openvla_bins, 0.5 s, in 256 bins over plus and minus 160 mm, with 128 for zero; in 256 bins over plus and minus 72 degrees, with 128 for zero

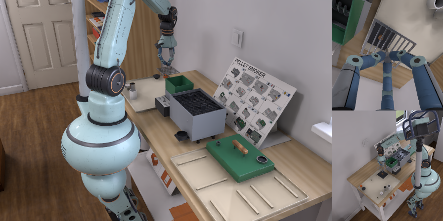R 9 -255 1569, 1 86 51, -41 -47 78, 9, tips 0 -13 146, 11 6 146, -11 6 146. Base. Camera 786, -1 -87 -50

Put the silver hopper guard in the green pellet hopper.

162 152 40 128 128 128 17 128 128 128 128 128 128 128 128 128 128 128 128
